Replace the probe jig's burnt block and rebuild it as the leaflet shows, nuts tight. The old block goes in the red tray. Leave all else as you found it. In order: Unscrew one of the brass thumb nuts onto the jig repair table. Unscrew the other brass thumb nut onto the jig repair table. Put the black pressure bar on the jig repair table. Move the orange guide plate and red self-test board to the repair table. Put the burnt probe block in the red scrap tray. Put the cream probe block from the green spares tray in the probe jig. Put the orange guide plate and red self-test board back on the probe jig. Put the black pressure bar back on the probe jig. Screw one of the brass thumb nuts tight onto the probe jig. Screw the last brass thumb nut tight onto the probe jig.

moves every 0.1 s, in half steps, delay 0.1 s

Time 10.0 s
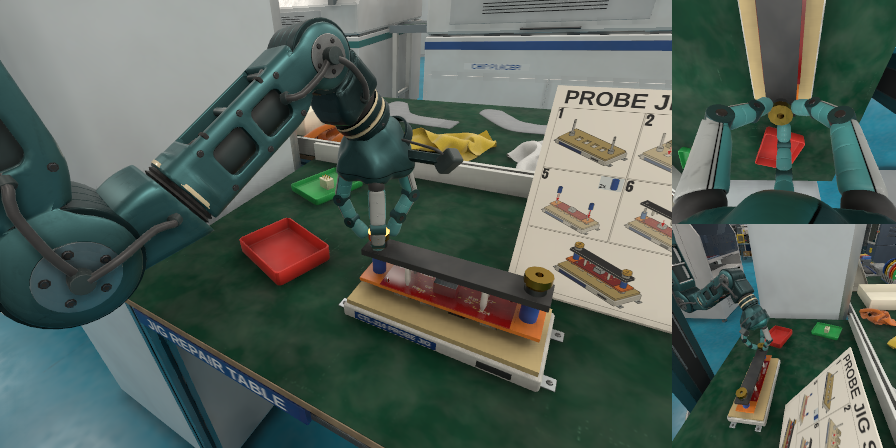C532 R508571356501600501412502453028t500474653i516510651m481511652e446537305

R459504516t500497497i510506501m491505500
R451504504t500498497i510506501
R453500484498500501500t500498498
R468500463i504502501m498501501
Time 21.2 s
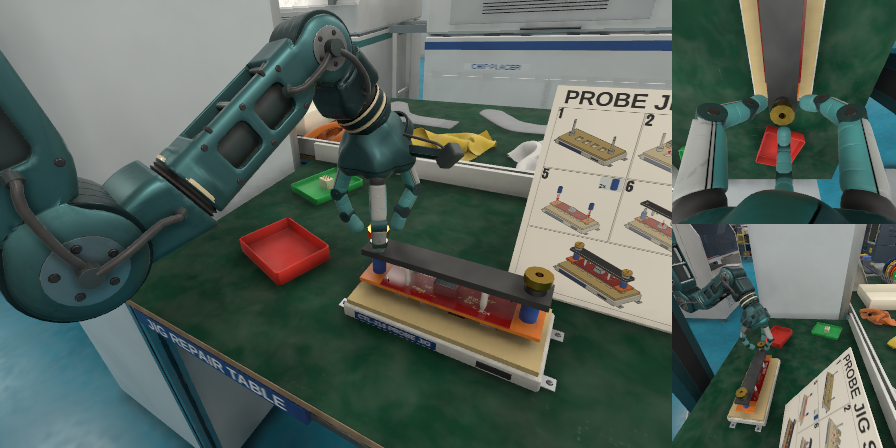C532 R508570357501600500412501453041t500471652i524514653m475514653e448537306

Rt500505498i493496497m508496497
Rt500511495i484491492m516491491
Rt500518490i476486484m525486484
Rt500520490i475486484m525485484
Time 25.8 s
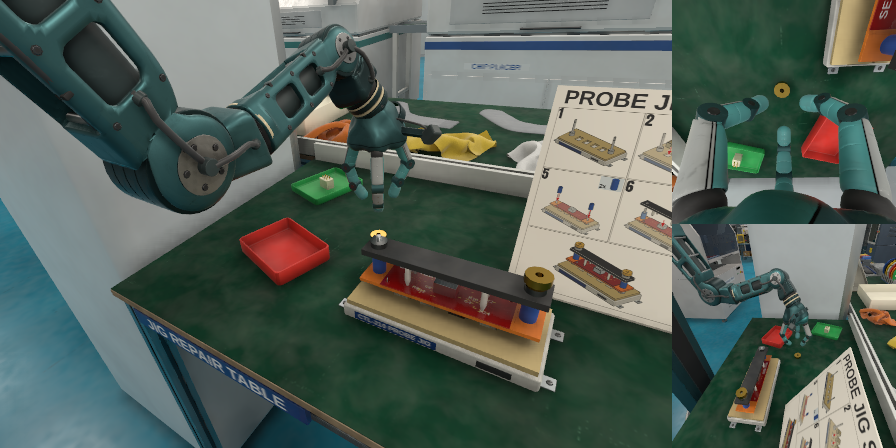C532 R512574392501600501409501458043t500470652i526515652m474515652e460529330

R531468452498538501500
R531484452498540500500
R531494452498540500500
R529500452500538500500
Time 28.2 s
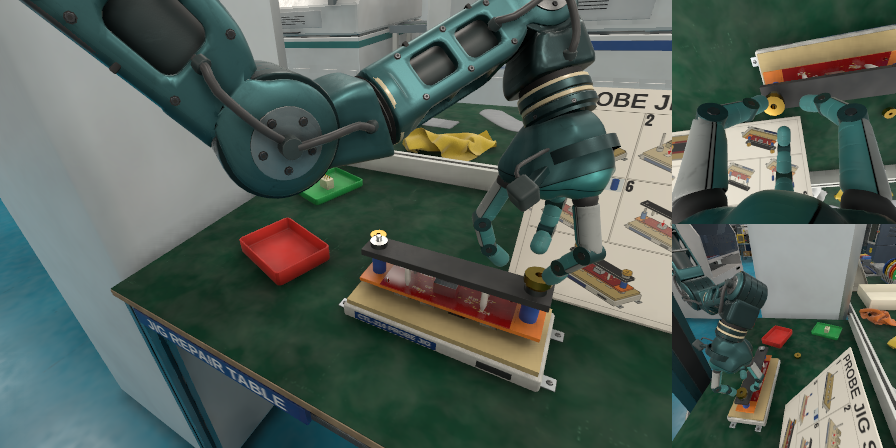C532 R550567332500600500470500595043t500470652i526515652m474515652e486521321

R501520496500504500500
hold
hold
hold
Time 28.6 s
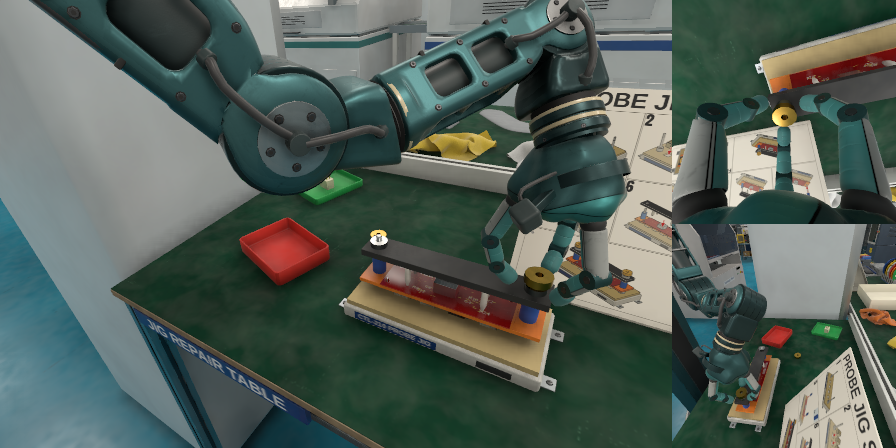C532 R551571330500600500475500597043t500470652i526515652m474515652e487521320

Rt500504500i496498500m505497500
Rt500510500i491495500m509495500
Rt500511500i490494500m510494500
Rt500503499i495497498m506497498
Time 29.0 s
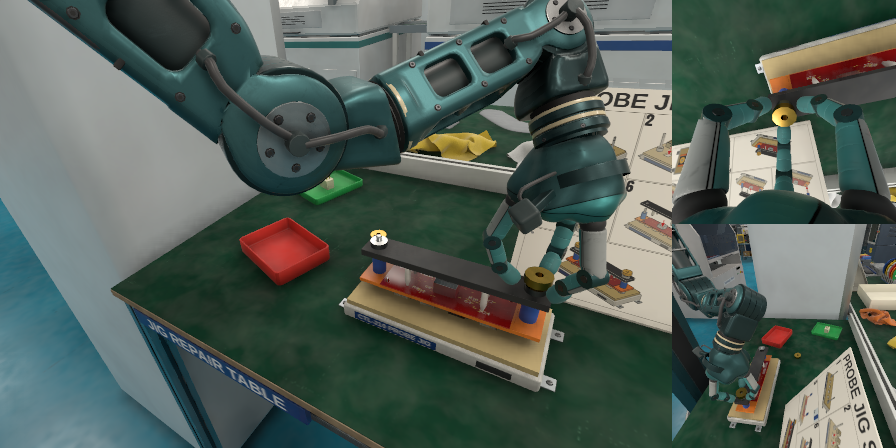C532 R551571330500600500475500597031t500477652i521512652m480512653e487521320

Rt500516492i478487487m523487486
Rt500529481i465480471m537478469
R500498500500482500500t500530481i464479470m538478467
R500498500500452500500i465480471
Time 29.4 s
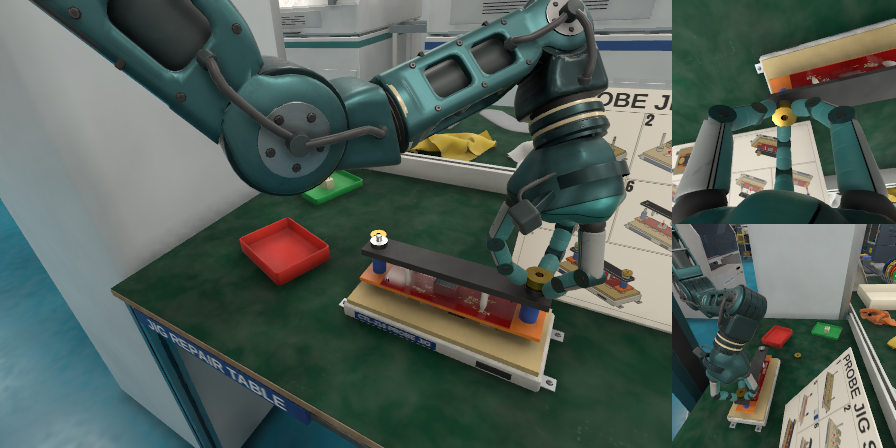C532 R551572330500600500474500597022t500481650i516509650m483510651e487521320

R500496502500432498500t500528483
R498496501500426498500m537478469
R498498501500424500500t500530481i464479469m539477466
R498498500500424500500t500533476i460477462m543475458
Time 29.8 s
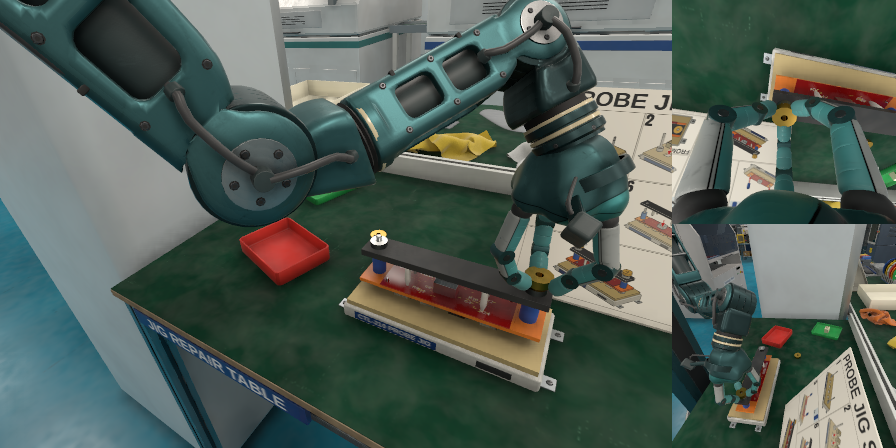C532 R551572330500600500432500573022t500481650i516509650m483510651e481525317

R498496501500424498500t500537473i457475456m545474452
R498496501500424498500t500538470i456475452m547473448
R498496501500424498500t500538471i457475453
R498496501500424500500
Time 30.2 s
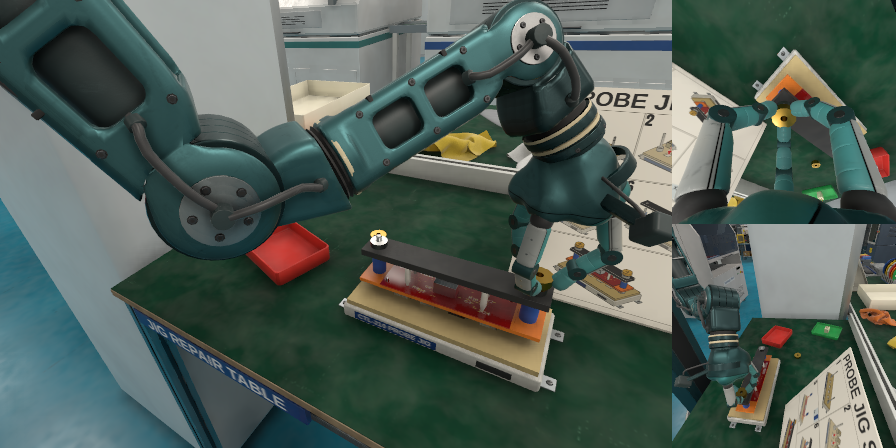C532 R552572330500600500403500526021t500482649i515509650m482510651e475529313

R498496501500440500500
R498496501500470498500
hold
R498496501502498500500
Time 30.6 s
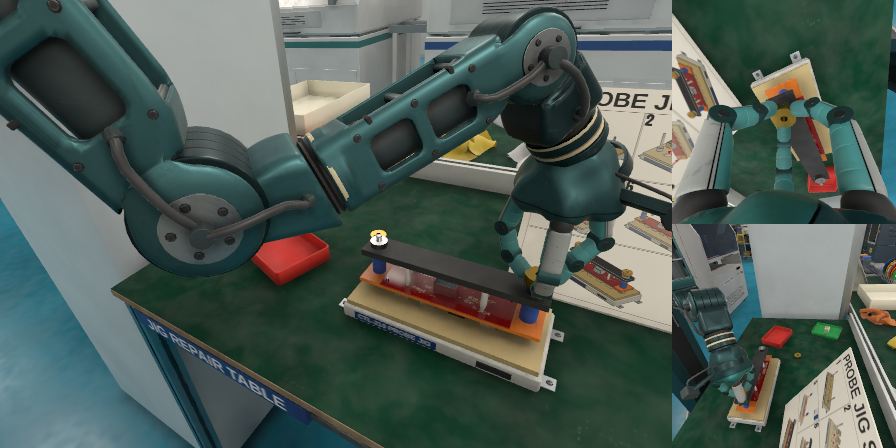C532 R552572330501600500400501492021t500482649i515509650m482510651e473530310

hold
hold
hold
R493496502t500521488i474485481m530482479
R491496502t500501500i499500500m501500500
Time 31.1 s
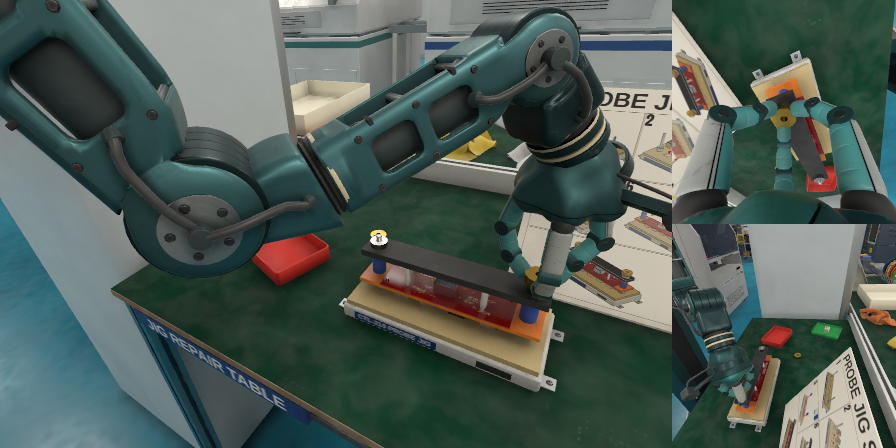C532 R552572330500600500400500491021t500482649i515509650m482510651e473530309

R487498503t500499500i501500500m499500500
R483498502t500499500m499500500
R479500503t500500499i501500500m499501500
R476502506t500502498i502501500m498501500
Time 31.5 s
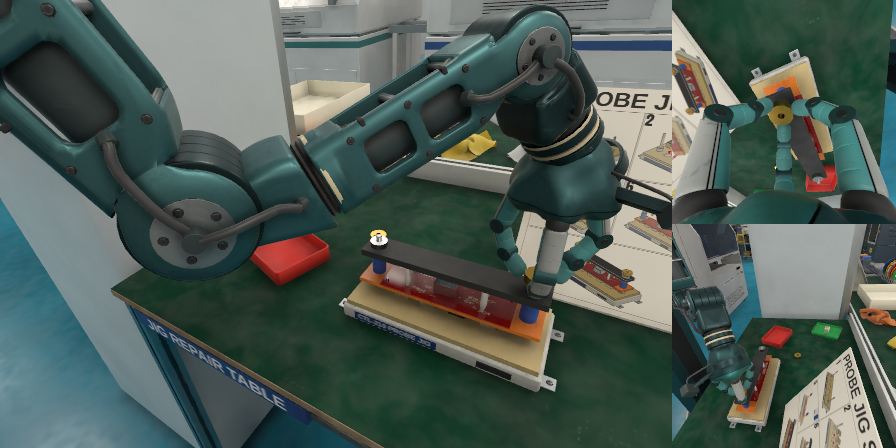C532 R550571330501600500400501491028t500475652i517510650m481511652e472531309

R472502520t500496498i509505501m491505500
R469504533t500496499i510506502
R457504524t500497499i509505502m493504501
R451502504
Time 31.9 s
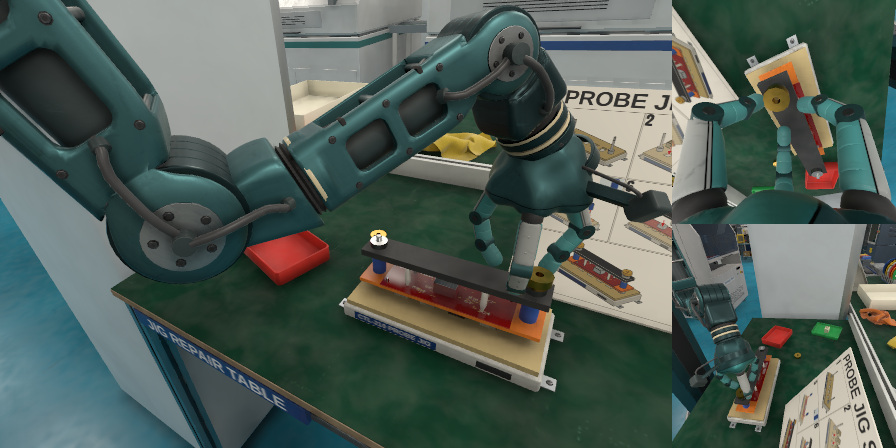C532 R546571335501600501400501491045t500466652i525514652m474515652e469532310

R457500481t500499500i503502500
R471500461
R496500450t500502500
R522500448t500499501
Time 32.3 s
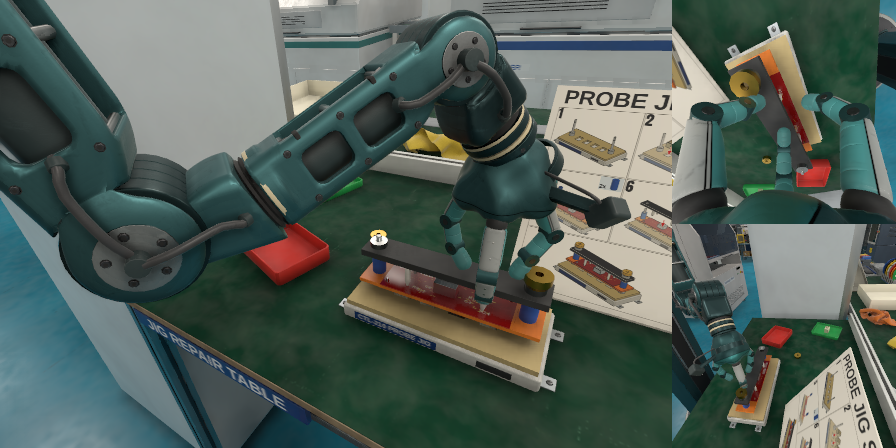C532 R538571331501600501400501490048t500468651i528516652m472516653e462534307

R543502468t500495502
R551504495t500493503
R545502524t500491503
R528502542t500492502
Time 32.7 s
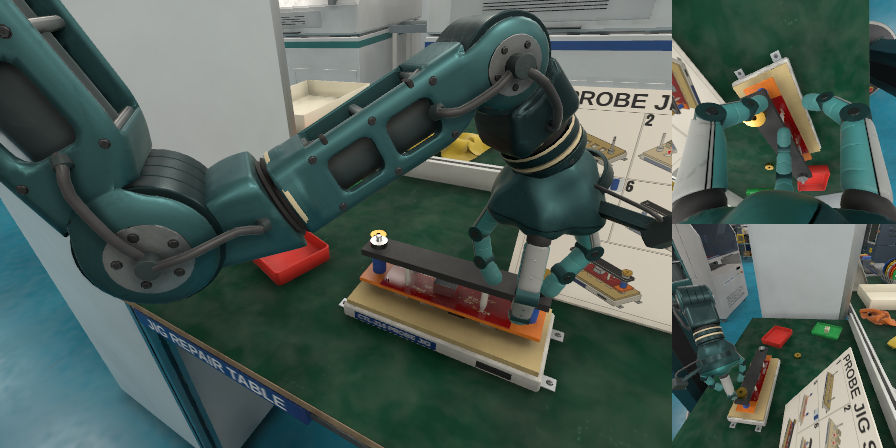C532 R545571325500600500400500492049t500468652i529517652m472516653e466533307

R502500550t500495501
R481498543t500501500
R465498524t500504499
R456500503t500505499
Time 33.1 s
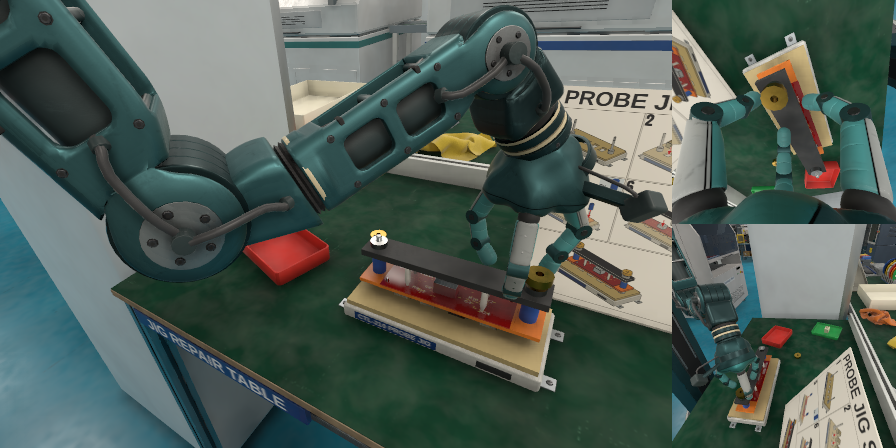C532 R545571335500600500400500491052t500462653i529517652m472516653e469532310

R462500480
R473500460t500504499
R496500450t500503499
R521500450
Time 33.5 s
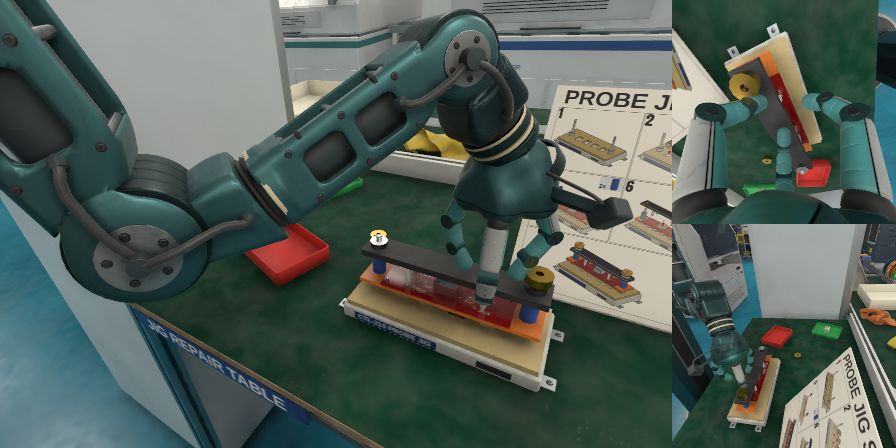C532 R538571331500600501400500491047t500470651i529517652m472516653e462534307

R543500470t500497501
R551502493t500495502
R546502522t500493502
R530500543t500491503
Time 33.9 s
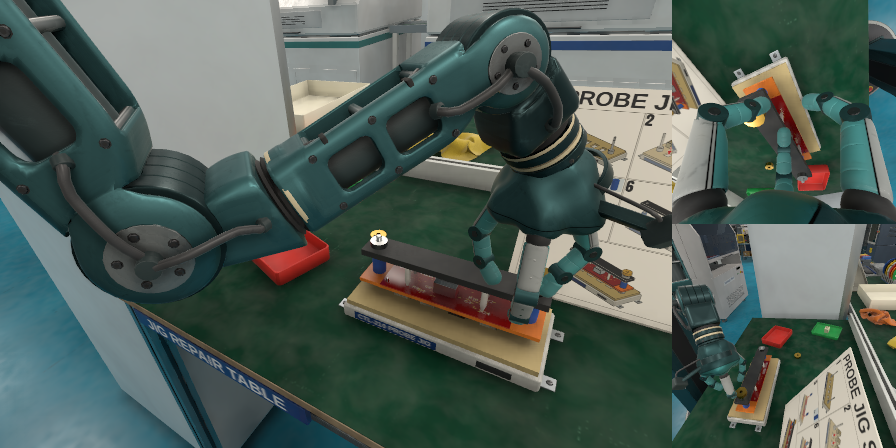C532 R545571325500600500400500492046t500472651i529517652m472516653e466533307

R504500555
R480500546
R462498525t500501499
R456498501t500503499
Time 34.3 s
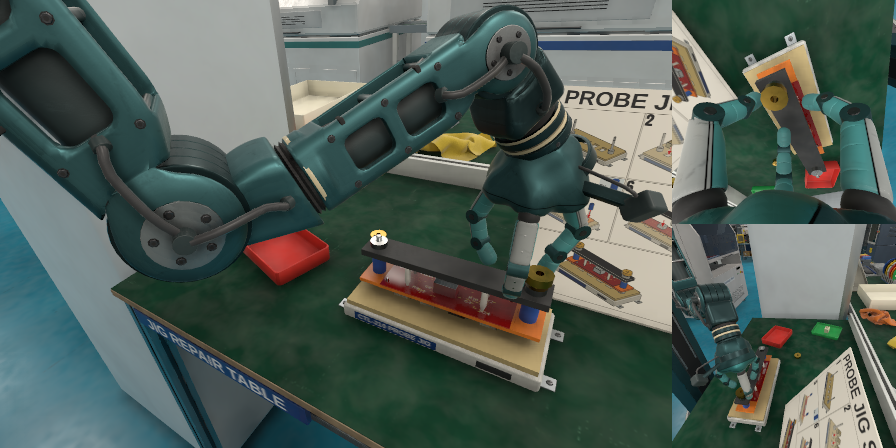C532 R545571335500600500400500492052t500463654i529517652m472516653e469532310

R462500478
R475500461t500503499
R498500450
R523500452
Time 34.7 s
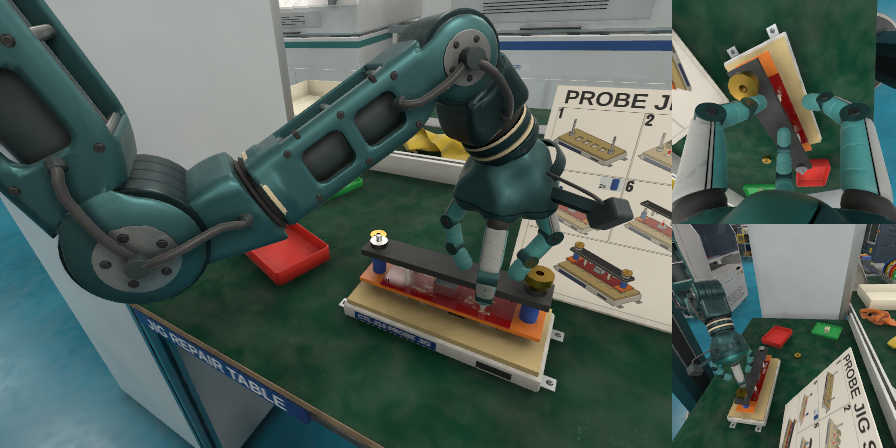C532 R538571330500600501400500491048t500469652i529517652m472516653e462534307

R542502472
R551502493t500494502
R546500522t500492503
R532500543t500491503
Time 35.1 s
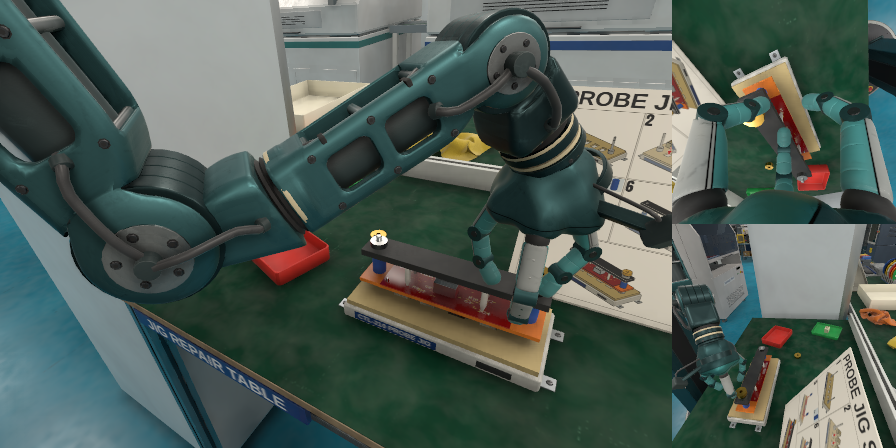C532 R545571325500600500400500492047t500471651i529517652m472516653e466533307

R504500555
R482500547
R464498526t500502499
R456498501t500503499
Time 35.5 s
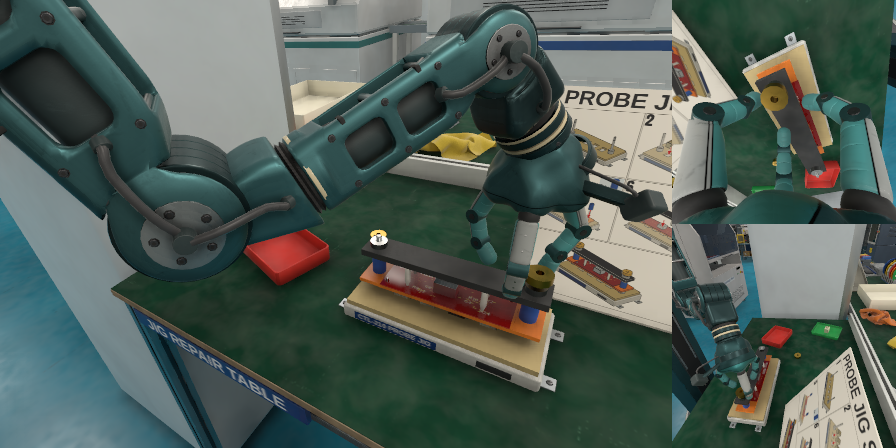C532 R545571335500600500400500492052t500463654i529517652m472516653e469532310

R462500478t500503499
R475500462t500503499
R498500450
R523500450
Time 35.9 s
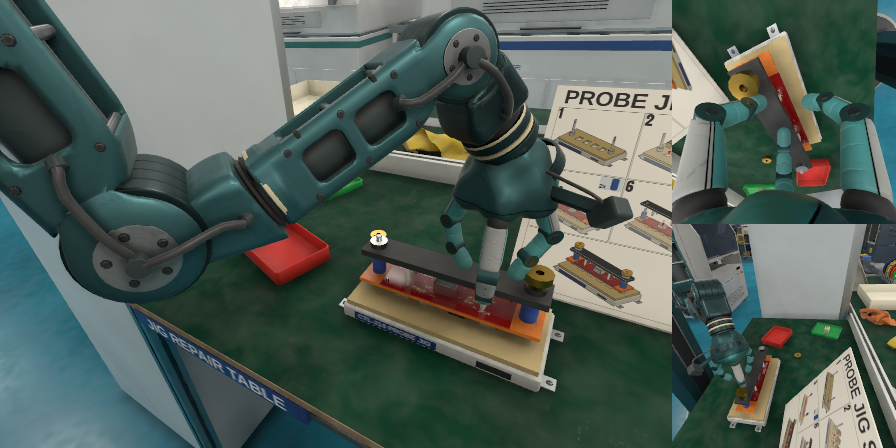C532 R538571331500600501400500491048t500469651i529517652m472516653e462534307

R543500470
R551502493t500494502
R544500522t500493503
R529500540t500491503
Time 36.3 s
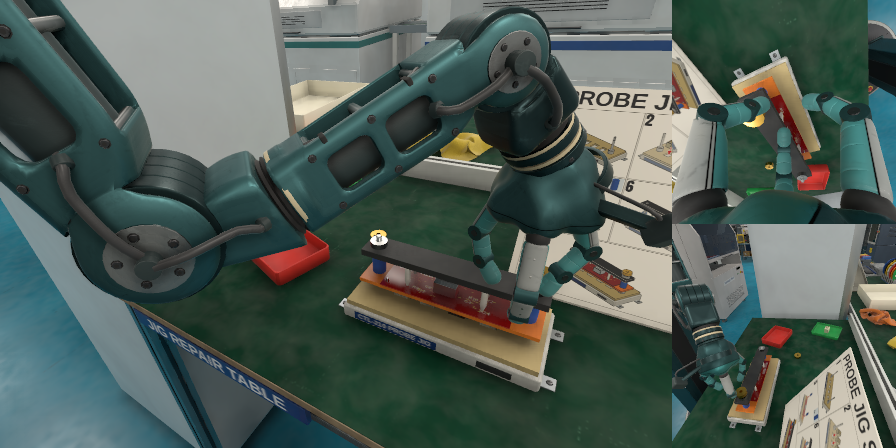C532 R545571325500600500400500492047t500471651i529517652m472516653e466533307

R513500536
R501500519
hold
Rt500503499
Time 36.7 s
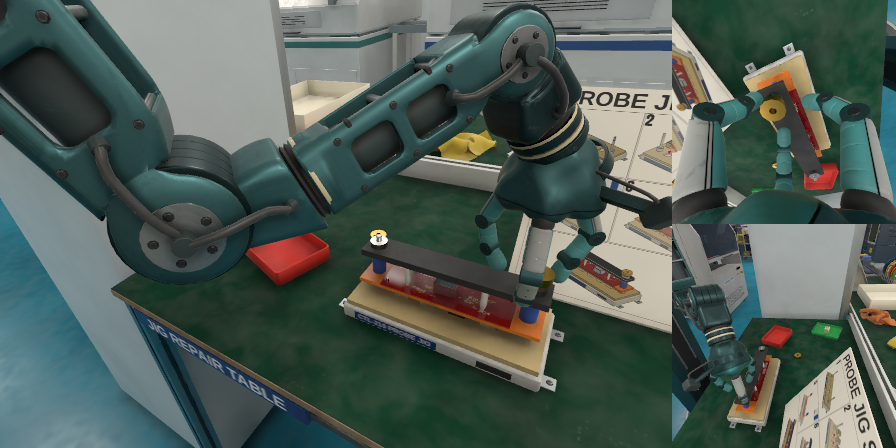C532 R547571331500600500400500492052t500463654i529517652m472516653e470532309

hold
Rt500504498
R502500500t500504499
R500500498t500504499
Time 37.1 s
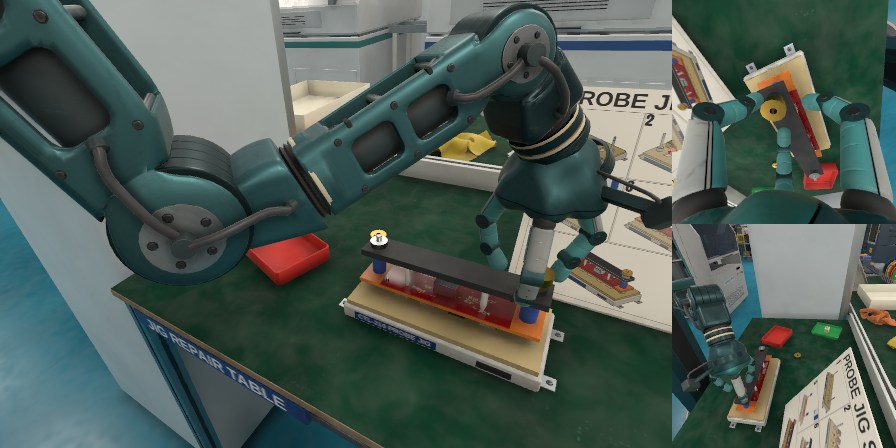C532 R548571331500600501400500491051t500464653i529517652m472516653e470532309

Rt500504499
Rt500504499
hold
Rt500504499
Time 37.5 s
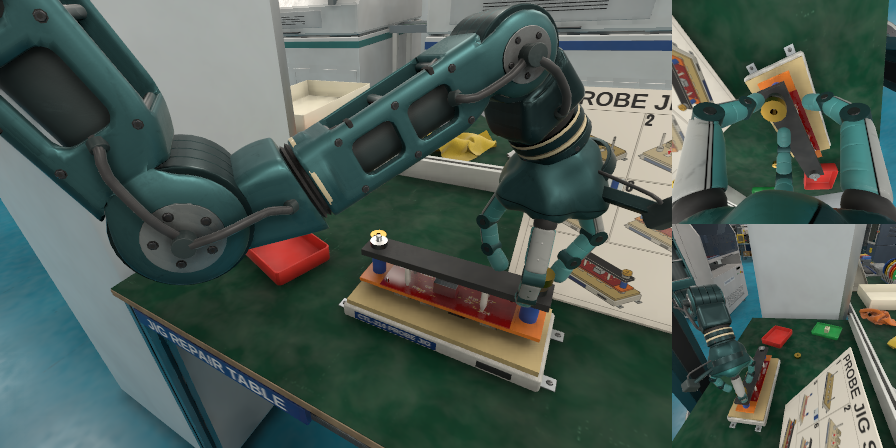C532 R548571330500600501400500491050t500465653i529517652m472516653e470532309

R494498509t500504499
R485498525t500504499
R472500530t500505499
R457500516
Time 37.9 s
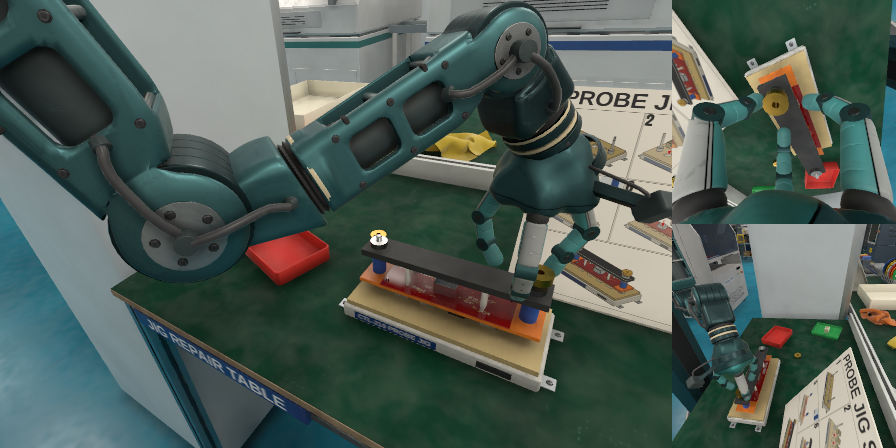C532 R546571334500600501400500492050t500465653i529517652m472516653e469532310

R454500492
R463500468
R483502454
R509502449
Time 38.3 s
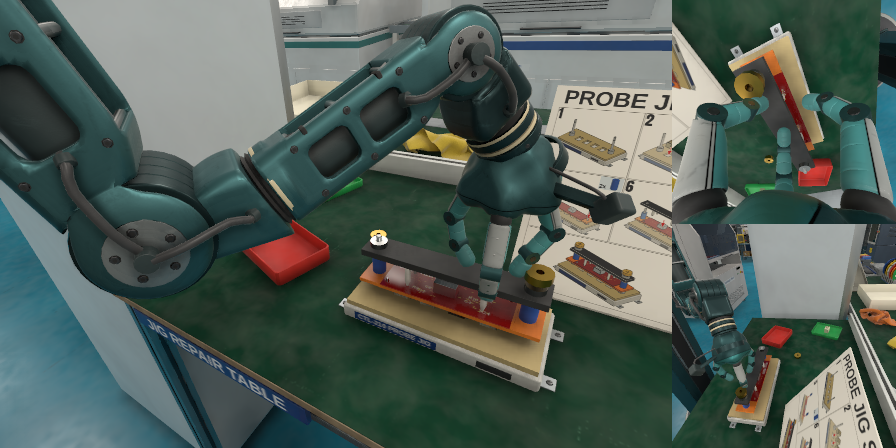C532 R538571332500600501400500491046t500472651i529517652m472516653e463534308

R533500461t500497501
R548502483t500494502
R547500510t500492502
R537500534t500491502
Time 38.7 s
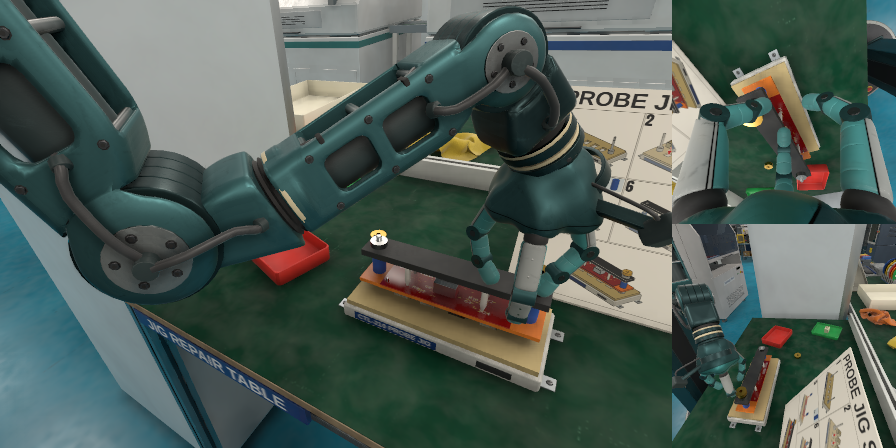C532 R545571325500600500400500492045t500473651i529517652m472516653e465533306

R516500550t500492502
R491500551t500496501
R470498536
R457498514t500501500
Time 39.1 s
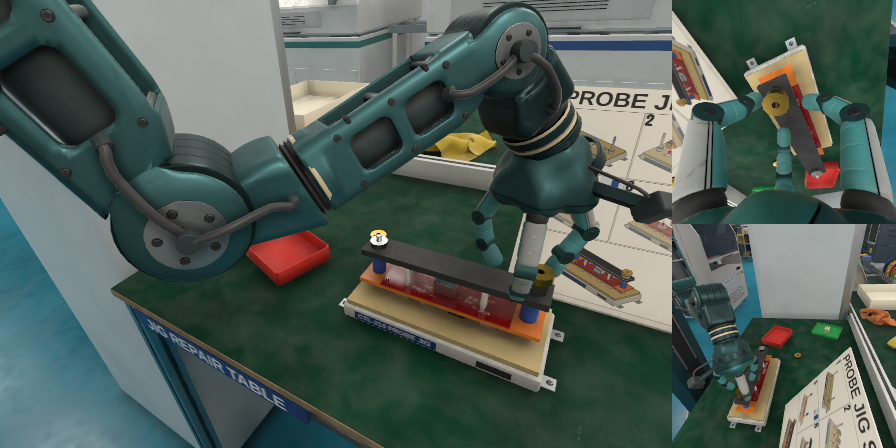C532 R546571334500600500400500492052t500463653i529517652m472516653e470532310

R457500489t500503499
R467500469
R485502455t500505499
R510502445
